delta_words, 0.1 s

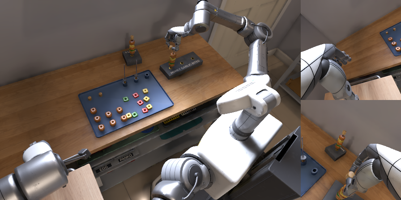R 161 770 917, -11 99 -9, -65 0 76, 4, tips 17 36 122, 18 65 124, 7 48 67, -11 46 60. L -239 643 223, 0 100 0, 69 0 -72, 104, tips 9 10 133, 25 -112 135, 6 -113 135, -11 -113 131. Camera 967, 5 80 59, 100 -6 0

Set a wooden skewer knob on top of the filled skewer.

R right 20 up 1 away 17 tipaway 0 close 4t501506498i501494497m500500500r500499500 L right 0 tipaway 0
